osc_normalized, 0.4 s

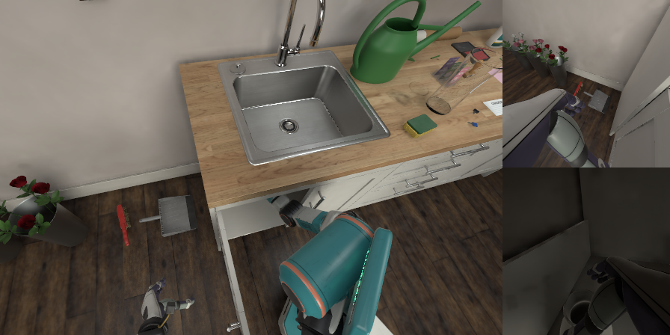R 657 -555 222, 49 -47 -74, -69 -72 0, 93, tips 15 -10 122, 21 103 119, 4 105 123, -13 105 119, -28 102 98. L 547 219 583, -23 -55 -81, -96 -2 29, 93, tips 15 10 122, 21 -103 119, 4 -105 123, -13 -106 119, -28 -102 98. Camera 391 168 1379, 18 -47 -86, -87 -48 8

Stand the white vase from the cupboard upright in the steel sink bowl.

[0.009, -0.004, -0.025, -0.005, -0.012, -0.043, -1.00, 0.000, 0.000, 0.000, 0.000, 0.000, 0.000, 0.000, 0.000, 0.000, 0.000, 0.000, 0.000, 0.000, 0.000, 0.000, -0.002, 0.002, 0.000, 0.000, 0.000, 0.001, -1.00, 0.000, 0.000, 0.000, 0.000, 0.000, 0.000, 0.000, 0.000, 0.000, 0.000, 0.000, 0.000, 0.000, 0.000, 0.000]
